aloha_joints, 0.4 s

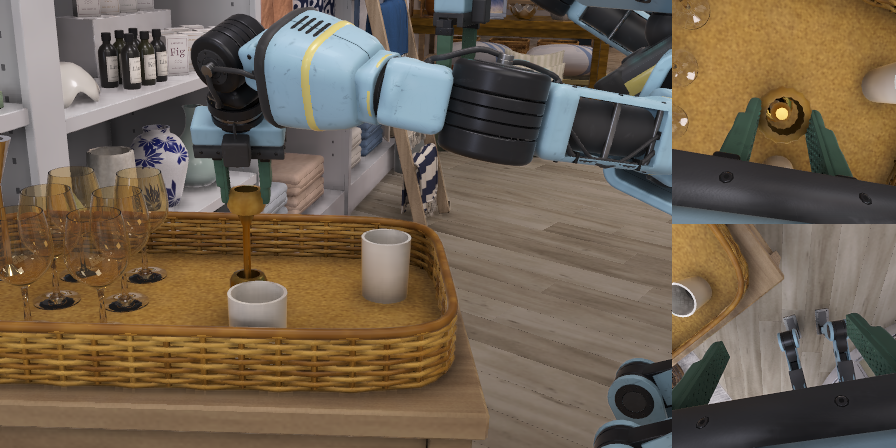R joints 157 0 -85 74 -62 102 -101, 469 63 310, 0 0 -100, 0 -100 0, 110. L joints -32 123 75 65 120 -84 121, 631 434 186, 17 -38 -91, -91 -41 0, 41. Torso joints 229. Camera 93 1291 483, 41 -86 -32, -90 -43 1
[-0.564, 2.143, 1.304, 1.127, 2.091, -1.460, 2.104, 0.37, 2.740, 0.003, -1.482, 1.299, -1.091, 1.779, -1.771, 1.00, 0.229]

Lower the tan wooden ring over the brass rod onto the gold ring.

[-0.625, 2.122, 1.278, 1.165, 2.093, -1.372, 2.085, 0.33, 2.740, 0.004, -1.482, 1.299, -1.091, 1.779, -1.771, 1.00, 0.229]
